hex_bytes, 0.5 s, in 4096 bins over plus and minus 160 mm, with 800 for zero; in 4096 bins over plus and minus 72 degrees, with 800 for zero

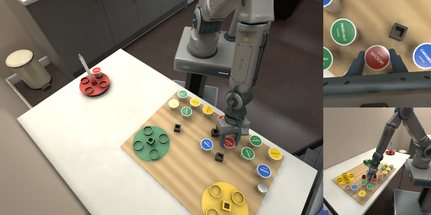R 259 695 269, 5 93 -37, -99 0 -12, 49. Base. Camera 743, -2 84 54, 100 3 0

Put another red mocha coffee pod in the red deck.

83988161F8087FD7F3943800800800
